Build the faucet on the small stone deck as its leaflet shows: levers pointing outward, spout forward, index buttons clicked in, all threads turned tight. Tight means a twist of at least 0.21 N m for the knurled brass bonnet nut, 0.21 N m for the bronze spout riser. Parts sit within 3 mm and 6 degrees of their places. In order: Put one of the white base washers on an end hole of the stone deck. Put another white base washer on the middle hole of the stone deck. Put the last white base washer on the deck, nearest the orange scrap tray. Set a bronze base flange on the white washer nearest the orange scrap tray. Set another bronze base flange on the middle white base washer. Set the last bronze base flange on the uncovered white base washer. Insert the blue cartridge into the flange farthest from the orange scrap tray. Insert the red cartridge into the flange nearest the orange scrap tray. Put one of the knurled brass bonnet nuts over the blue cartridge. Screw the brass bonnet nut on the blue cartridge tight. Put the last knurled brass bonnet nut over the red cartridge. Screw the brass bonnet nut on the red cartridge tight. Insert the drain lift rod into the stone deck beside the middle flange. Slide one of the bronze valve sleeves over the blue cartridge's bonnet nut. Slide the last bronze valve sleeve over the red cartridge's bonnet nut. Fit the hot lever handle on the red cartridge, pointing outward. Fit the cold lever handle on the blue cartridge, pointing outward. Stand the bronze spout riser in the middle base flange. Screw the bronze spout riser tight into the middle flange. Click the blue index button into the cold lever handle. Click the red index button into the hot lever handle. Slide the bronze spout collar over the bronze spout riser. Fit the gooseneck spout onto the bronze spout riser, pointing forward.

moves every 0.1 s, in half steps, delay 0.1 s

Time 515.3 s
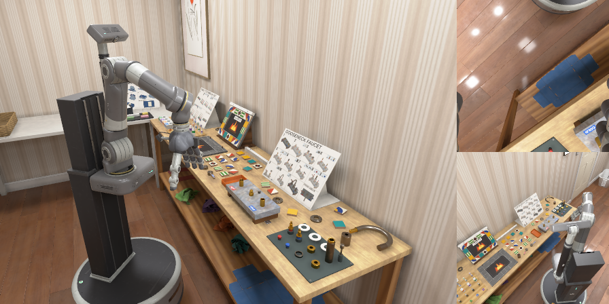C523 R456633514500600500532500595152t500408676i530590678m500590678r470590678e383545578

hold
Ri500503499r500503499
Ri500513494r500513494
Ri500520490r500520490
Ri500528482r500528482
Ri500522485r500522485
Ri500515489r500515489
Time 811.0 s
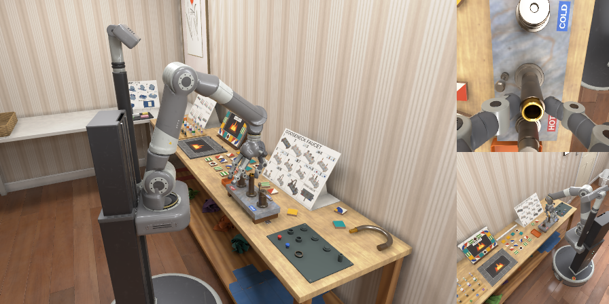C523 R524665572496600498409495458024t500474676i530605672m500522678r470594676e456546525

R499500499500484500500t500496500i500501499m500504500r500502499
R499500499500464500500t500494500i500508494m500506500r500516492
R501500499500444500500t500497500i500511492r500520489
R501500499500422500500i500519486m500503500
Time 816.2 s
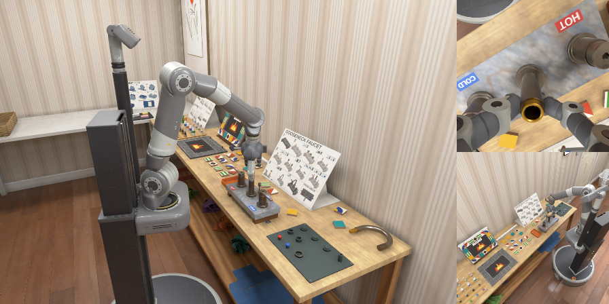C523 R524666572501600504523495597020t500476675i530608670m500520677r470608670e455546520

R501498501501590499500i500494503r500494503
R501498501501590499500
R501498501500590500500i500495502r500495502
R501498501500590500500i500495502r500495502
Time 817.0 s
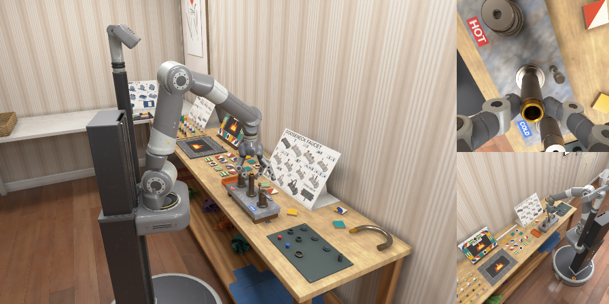C523 R524666572505600500600496494020t500476675i530596675m500520677r470596676e452545523

R500498500500592500500
R501498499499594499500
R501498499500596500500e511504499
R500498500500596500500
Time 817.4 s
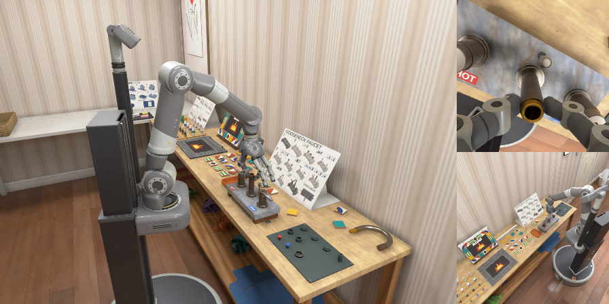C523 R524666572504600497571495429020t500476675i530596676m500520677r470596676e453546524

R501498499500596500500
R500498500500598500500
R500498500500600500500
R500498500500600500500
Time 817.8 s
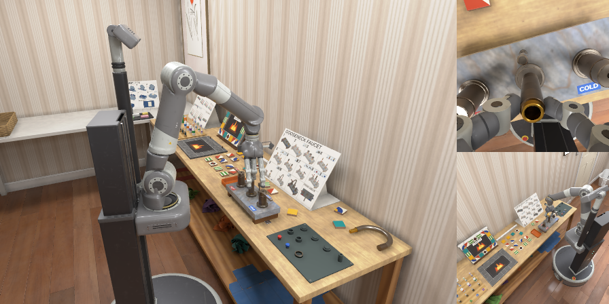C523 R524666572500600496503496400020t500476675i530596676m500520677r470596676e455546525

R500498500500600500500
R500498500500602500500
R500498500500590500500
R500498500500572500500
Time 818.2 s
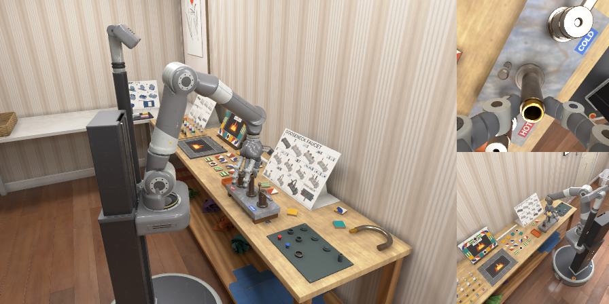C523 R524666572497600497432495426020t500477675i530596676m500520677r470596676e456547526

R500496500500544500500
R500496500500516500500
hold
hold
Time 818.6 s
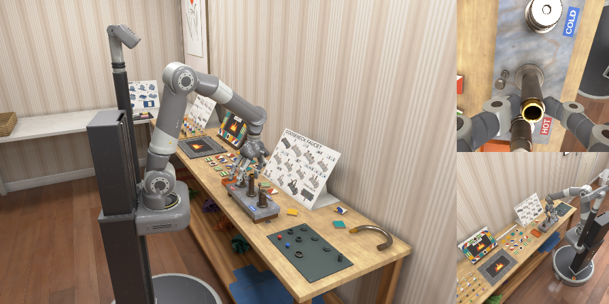C523 R524666572496600498415495447020t500477675i530596676m500520677r470596676e456547527

hold
hold
R500494500
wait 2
R500494500500498500500t500517493m500475489
R500494500500496500500t500503499m500495499
R500494500500494500500t500499500m500501500
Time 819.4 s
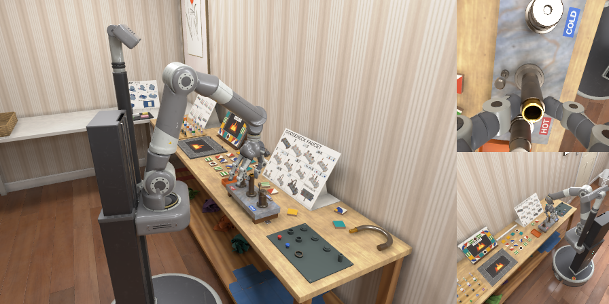C523 R524666572496600497416495446021t500476675i530596676m500520678r470596676e456547527

R499496499500494500500t500497500m500502500
R499498499500492500500t500497500m500503499
R499500499500486500500t500495500i500505498m500505500r500505497
R500500500500464500500t500495500i500515492m500505500r500515492
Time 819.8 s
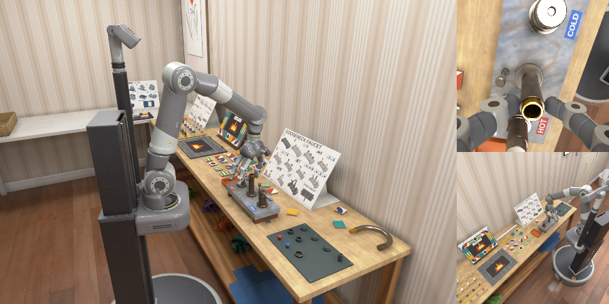C523 R524665572496600497419495441027t500473676i530596676m500523678r470596676e456546526

R500500500500442500500t500497500i500517490m500504500r500520488
R500500500500420500500i500516490r500517489
R500500500500404500500i500515489r500513490
R500500500500400500500i500511491r500509493
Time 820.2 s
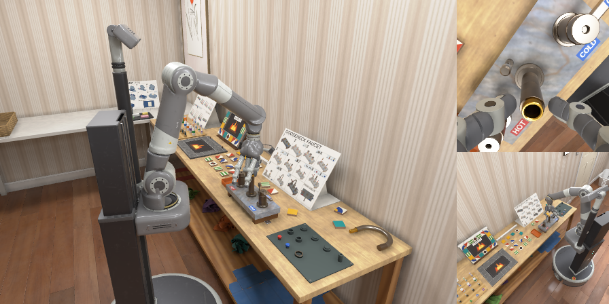C523 R524665572498600496458495409035t500469676i530614665m500528678r470615664e455546526

R501500499500400500500i500508493
R500500500500400500500r500504498
R500500500500400500500r500503498
R500498500500402500500e495498487
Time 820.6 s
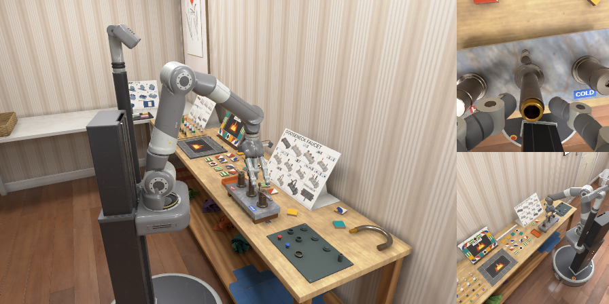C523 R524665572502600495534495406036t500469676i530623657m500528678r470623658e454546525

R500498500500404500500r500501499
R501500499500408500500i500501500
R499500501501408501500
R500500500500410500500
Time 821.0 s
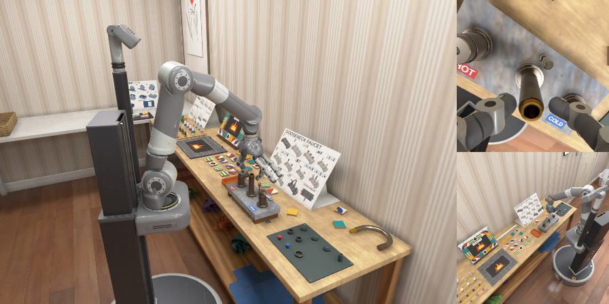C523 R525665572504600498588495453036t500469676i530625656m500528678r470624657e453546523

R500500500500410500500
R500500500500410500500
R500500500500410500500
R500500500500408500500
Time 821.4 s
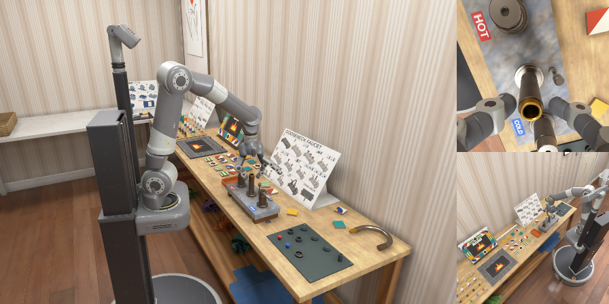C523 R525665572505600501598495521036t500469676i530625657m500528678r470625657e452545522

R500500500500410500500
R500500500500410500500
R499500499500410500500
R499500499499410501500
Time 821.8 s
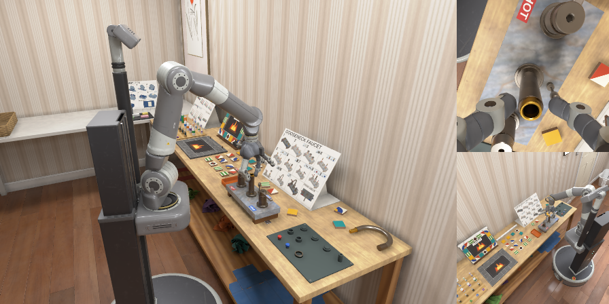C523 R525665572503600504561495579036t500469676i530625657m500528678r470625657e452545521

R500500500499408501500
R501500501500408500500e516504485
R500498500500406500500
R499498499500404500500
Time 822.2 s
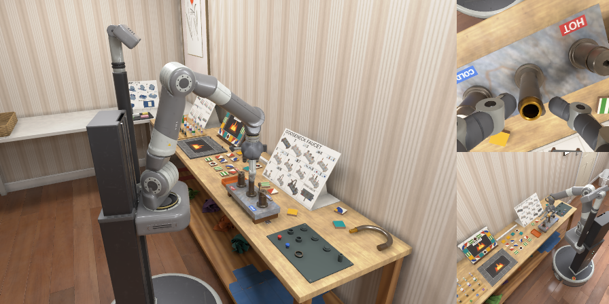C523 R524665572500600505494495600036t500469676i530625657m500528678r470625657e455546519

R500500500500402500500
R500500500500402500500
R500500500500402500500
R500500500500412500500
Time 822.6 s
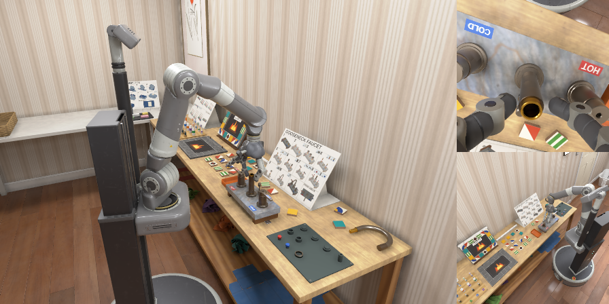C523 R524665572497600503427495568036t500469676i530625657m500528678r470625657e459547517

R500500500500426500500
R501500499500454500500
R499500499500482500500
hold
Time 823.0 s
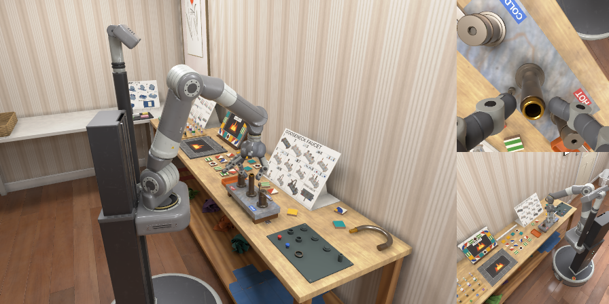C523 R524665572496600502404495528036t500469676i530625657m500528678r470625657e462548514

R500500500
hold
hold
hold
R500504500
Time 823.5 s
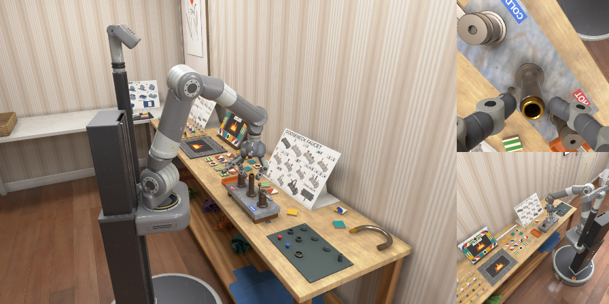C523 R524665572496600502404495527036t500469676i530625657m500528678r470625657e462548514

hold
hold
hold
R499500499500502500500t500505500m500496500
R499500499500504500500
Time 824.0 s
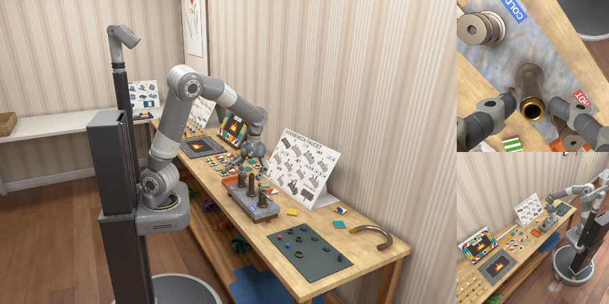C523 R524666572496600502404495528036t500469676i530625657m500528678r470625657e462548514

R500500500500506500500m500496500
R501500501500506500500t500505500m500496500
R500500500500508500500t500499500m500496500
R499498501500516500500t500499500m500496500
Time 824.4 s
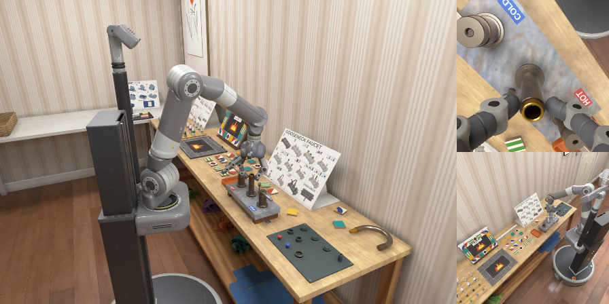C523 R524666572496600502405495531027t500474676i530625657m500524678r470625657e462548514

R499498501500536500500t500505498m500494498r500499501
R500500500500556500500t500517494i500497503m500479491r500494505
R501500499500578500500t500527489i500493506m500466482r500493506
R500500500500592500500t500528488i500491508m500462479r500492506
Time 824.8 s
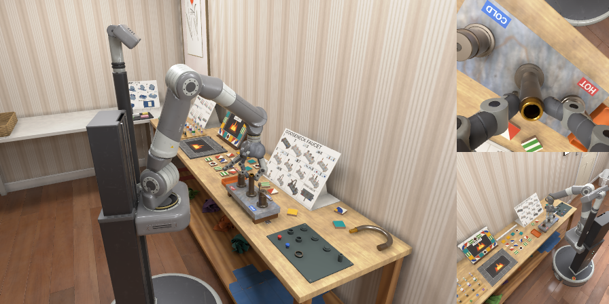C523 R524666572496600503417495556022t500475675i530624657m500520677r470623658e460548516

R500498500500596500500i500492506r500492506
R500498500500596500500i500492506m500462480r500492506
R500498500500596500500i500493505r500492505
R499498501500596500500i500497502r500492505
